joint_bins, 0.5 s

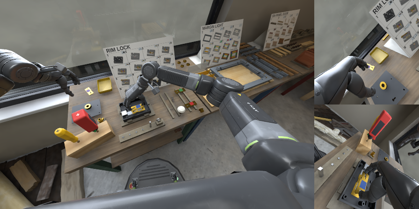R joints 76 17 -79 82 98 -67 -46, 448 57 69, -2 -2 -100, -25 97 -1, 57, tips 14 12 124, 23 83 125, 6 86 126, -10 43 56, -22 41 51. L joints 80 69 -71 106 64 -68 39, 522 350 170, 0 0 -100, -100 -1 0, 64, tips 15 -7 125, 23 -87 126, 6 -86 126, -10 -41 65, -22 -39 60. Torso joints 257. Base. Head -7 51. Camera 103 -8 555, 57 -8 -82, -13 -99 1

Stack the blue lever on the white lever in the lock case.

128 128 128 128 127 129 130 112 128 128 128 128 128 128 128 128 128 128 128 128 128 128 128 128 128 128 128 128 128 128 170 128 128 128 128 128 128 128 128 128 128 128 128 128 128 128 128 128 128 128 128 128
